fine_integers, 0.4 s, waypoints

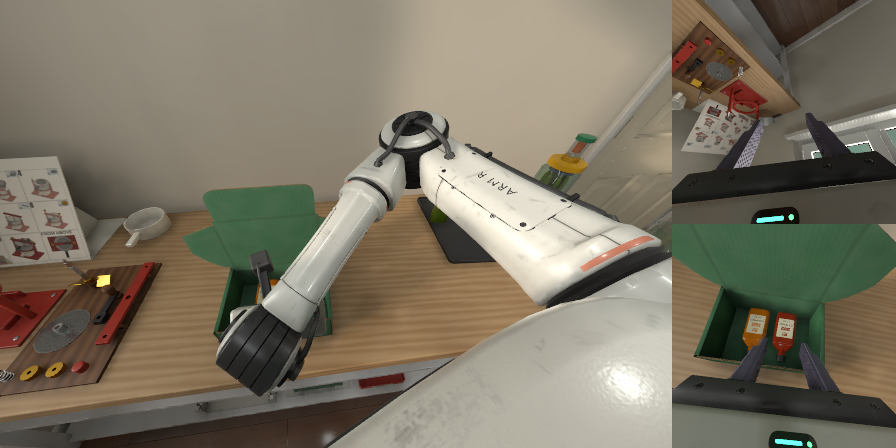R 386 -60 106, 55 -20 -81, -34 -94 0, 59. L 347 523 349, 50 50 -71, -71 71 0, 80. Base. Head -27 43. Camera 144 -38 549, 65 -33 -69, -46 -89 0
38644,-5986,10623,28517,-5054,9214,5903,34658,52262,34917,-9133,22099,3766,8003,0,0,0,-4775,7549

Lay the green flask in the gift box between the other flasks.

34865,-9141,19309,30442,-4879,4068,8403,34642,52254,34922,-9134,22100,3760,8003,0,-2,-2,-4770,7547
